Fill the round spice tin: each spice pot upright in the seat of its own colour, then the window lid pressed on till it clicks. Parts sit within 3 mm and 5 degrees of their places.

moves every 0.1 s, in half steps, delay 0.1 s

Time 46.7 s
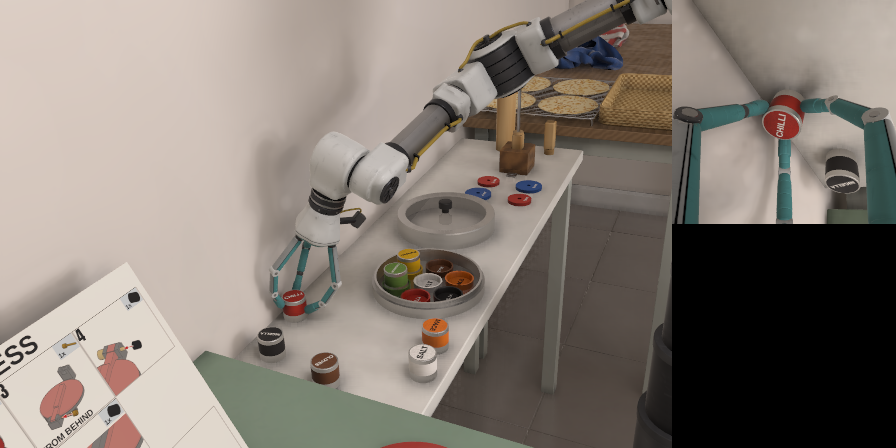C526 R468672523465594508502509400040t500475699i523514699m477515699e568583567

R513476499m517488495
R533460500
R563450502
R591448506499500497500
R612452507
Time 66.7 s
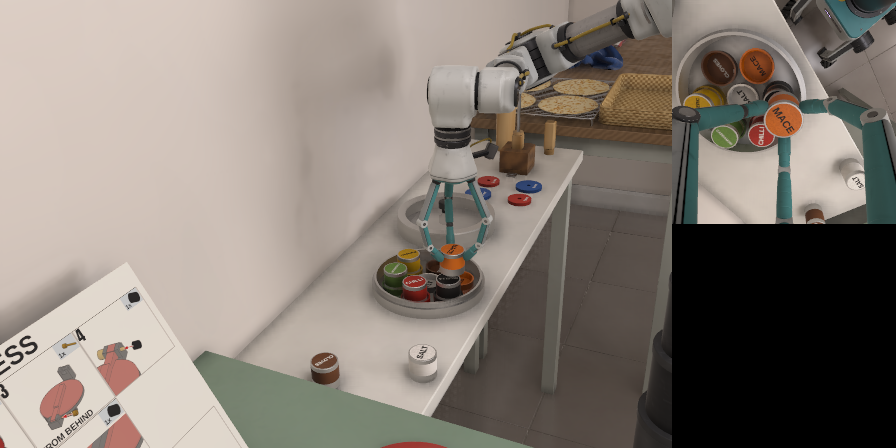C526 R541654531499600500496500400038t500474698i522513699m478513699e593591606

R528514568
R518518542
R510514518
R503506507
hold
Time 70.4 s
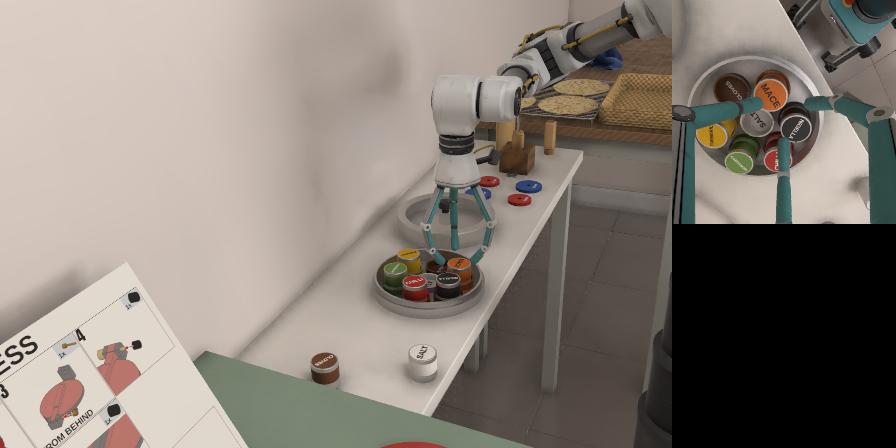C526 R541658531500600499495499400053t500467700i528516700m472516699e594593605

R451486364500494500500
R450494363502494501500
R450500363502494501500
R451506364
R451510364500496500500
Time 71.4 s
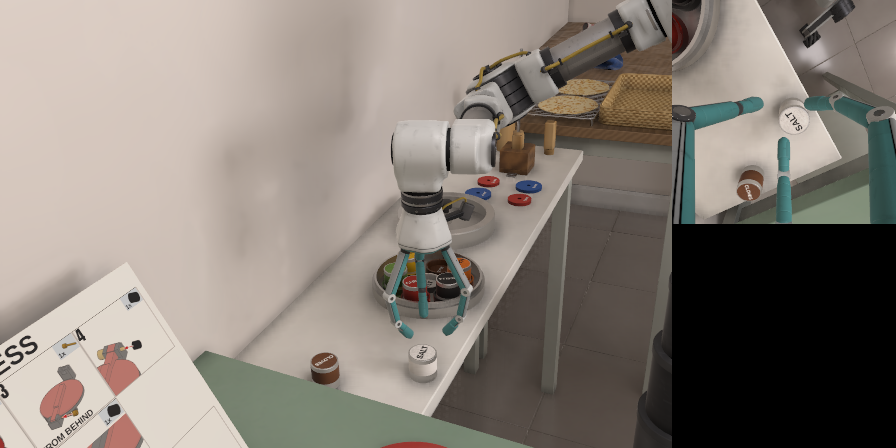C526 R522661479501600501502501400053t500467700i528516700m472516699e566595558

hold
hold
hold
hold
hold
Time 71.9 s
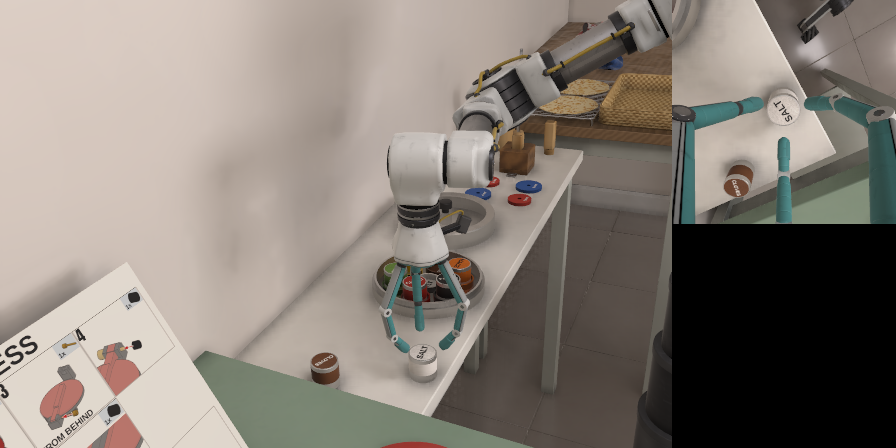C526 R521663476500600500503500400053t500467700i528516700m472516699e566596555

R501516498
R500532500
R500544500
R501542498
R502528497
R502514497
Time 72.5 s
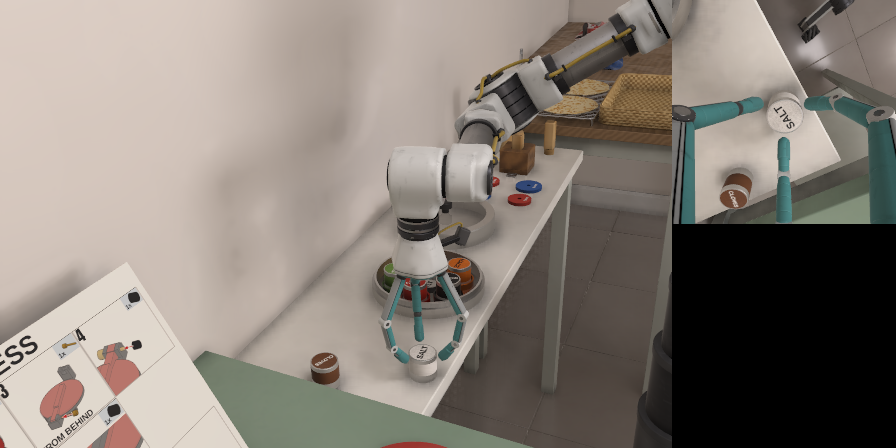C526 R521670476500600500503500400053t500467700i528516700m472516699e568599555

Re497494501
hold
hold
hold
Rt500505500i496498500m504498500
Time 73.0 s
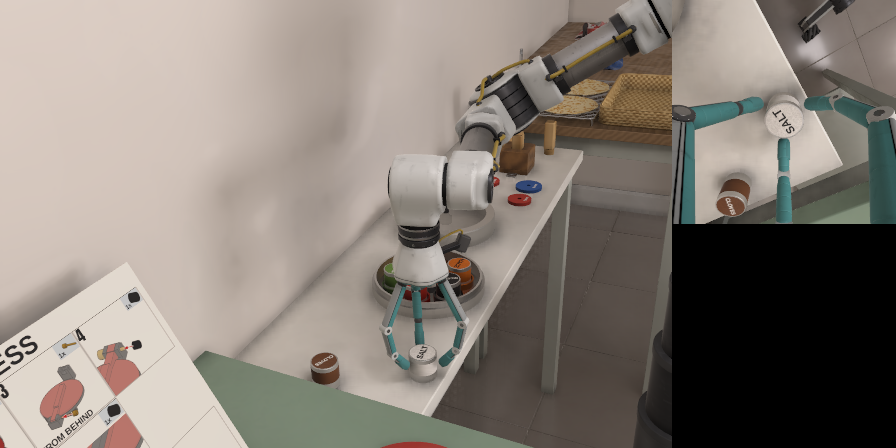C526 R521671476500600500503500400053t500467700i528516700m472516699e568598555

hold
Rt500505500i496497500m504498500
Rt500505500i496497500m504498500
Rt500501500i499500500m501500500
Rt500505498i493496498m507496498
Rt500510497i487492496m513492496
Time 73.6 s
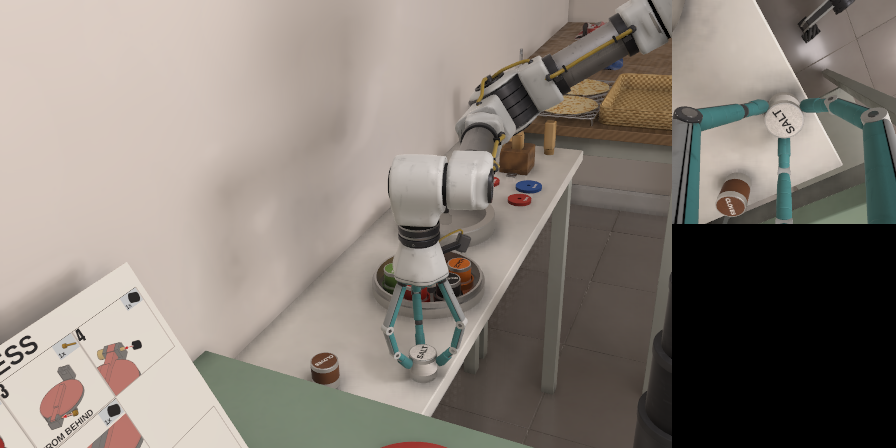C526 R521671476500600500503500400042t500473700i524514700m476514700e568598555

Rt500514496i482490494m518489494
R502490501
R504478509m516490495
R505462529t500512497i484490495
R510452559
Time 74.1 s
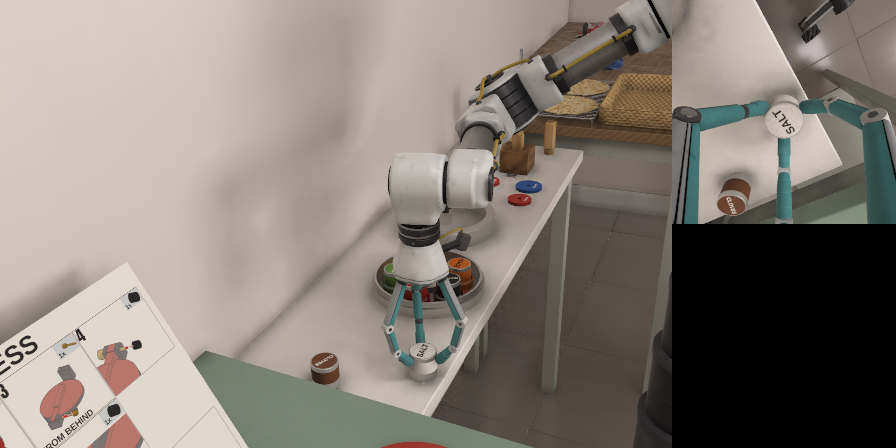C526 R521669477500600500503500400038t500475699i522513699m477513699e567597557

R514448585500502500500
R518452609
R519458619
R521466623
R520472624
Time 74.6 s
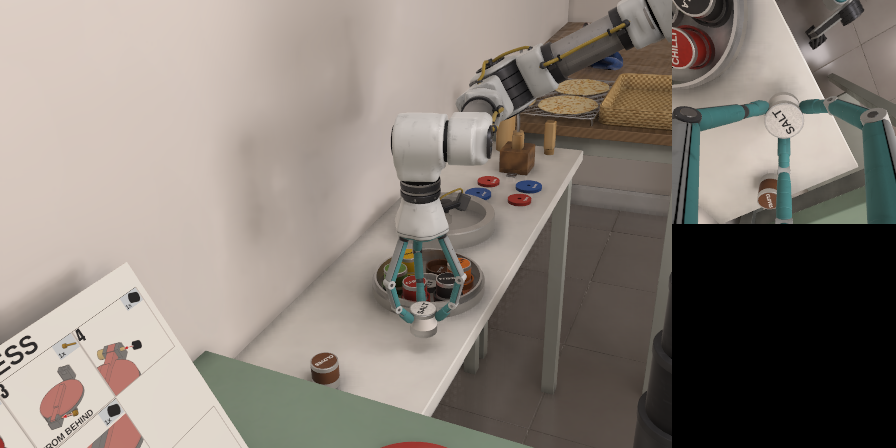C526 R524660497500600500502500400038t500475699i522513699m477513699e573594578

R520476624
R520480624
R522484626
R521490620
R519494612
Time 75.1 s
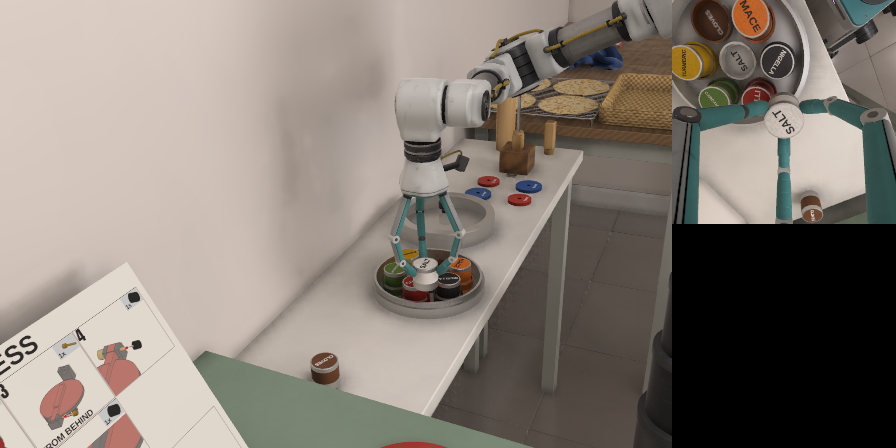C526 R528655524500600500502500400038t500475699i522513699m477513699e585590598

R517502589
R511506564
R507508538
hold
hold
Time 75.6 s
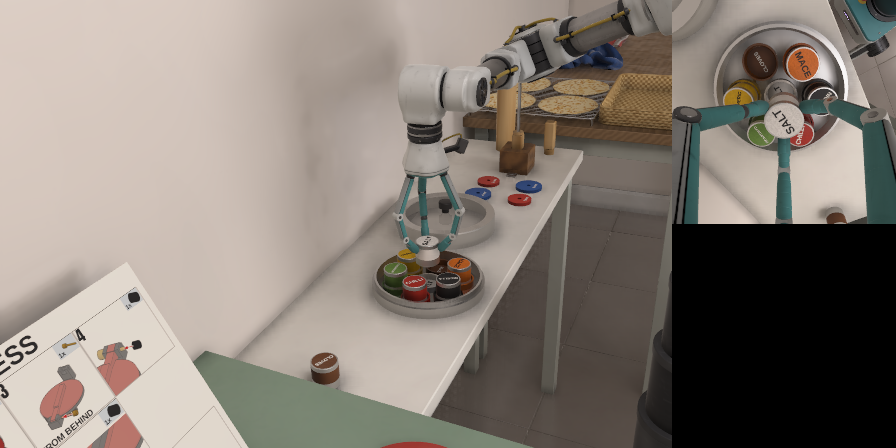C526 R530656541500600500502500400038t500475699i522513699m477513699e593589607

R501498498502500501500
hold
hold
R500514496
R500530496
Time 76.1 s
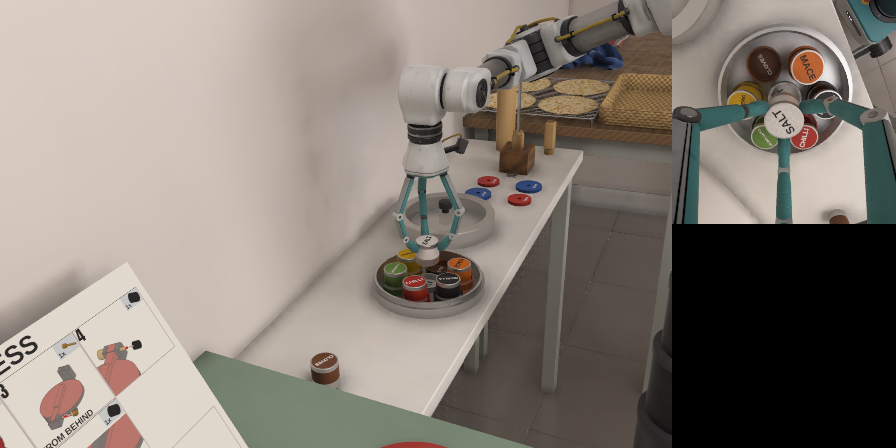C526 R530657541500600500502500400038t500475699i522513699m477513699e593589607

R500548496i484489495m517491495
R500552496499500502500
R502548497e510514499
R502536497
R501526498
